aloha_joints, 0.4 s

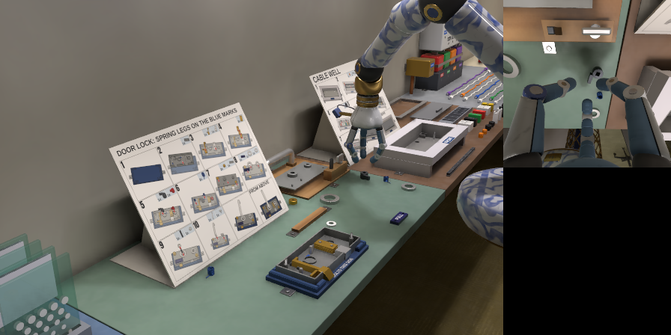R joints -19 44 -47 105 42 50 80, 500 -126 896, 0 0 -100, -63 -78 0, 35, tips 0 -27 147, 21 12 147, -21 13 147. Torso joints 549. Base. Camera 143 1299 1426, 42 -83 -36, -90 -44 -2
[-0.329, 0.768, -0.823, 1.833, 0.730, 0.877, 1.397, 0.25, 0.000, -0.027, 0.147, 0.021, 0.012, 0.147, -0.021, 0.013, 0.147, 0.549, 0.000, 0.000, 0.000]

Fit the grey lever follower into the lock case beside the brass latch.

[-0.272, 0.822, -0.825, 1.799, 0.772, 0.876, 1.358, 0.17, 0.000, -0.022, 0.145, 0.015, 0.008, 0.144, -0.015, 0.009, 0.144, 0.550, 0.000, 0.000, 0.000]
